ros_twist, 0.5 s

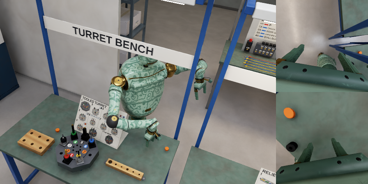R 402 -134 80, 0 -1 -100, 35 -94 1, 60. L 338 368 330, 31 11 -94, 30 -95 -1, 110. Base. Camera 1318 -885 1511, -65 43 -63, 50 86 7

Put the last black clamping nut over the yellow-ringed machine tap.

right_twist: {linear: {x: 0.000, y: 0.000, z: 0.000}, angular: {x: 0.00, y: 0.00, z: 0.00}}
right_gripper: {position: 0.060}
left_twist: {linear: {x: 0.001, y: 0.000, z: 0.000}, angular: {x: 0.00, y: 0.00, z: 0.00}}
left_gripper: {position: 0.110}
cmd_vel: {linear: {x: -0.017, y: -0.007}, angular: {z: 0.089}}
